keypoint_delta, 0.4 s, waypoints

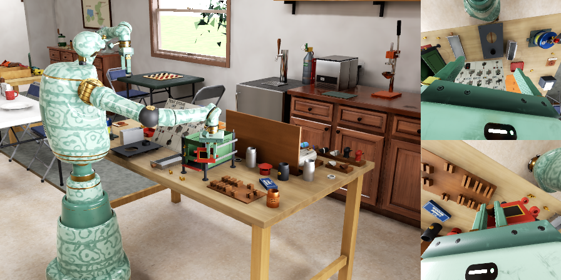R 5 707 1937, 0 100 2, -99 0 11, 17. L -470 373 2440, 0 100 0, -42 0 91, 110. Base. Camera 872, 0 31 95, 100 0 0

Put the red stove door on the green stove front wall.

R501500499482500503515500499 L500500499 B456548501
